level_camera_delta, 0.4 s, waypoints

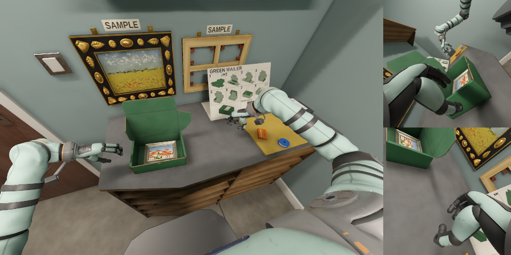R 213 443 408, 5 99 -10, -76 10 64, 17, tips 14 19 90, 14 60 92, 5 37 62. L -293 452 251, 40 90 18, -82 44 -36, 44, tips 13 -11 105, 18 -67 105, 4 -68 105. Base. Head -18 44. Camera 566, 2 74 67, 100 -2 0

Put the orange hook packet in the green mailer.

R641513538507464505499t500500500i500500500m500500499 L500500500500500500501t500500500i500500500m500500500 B500500500
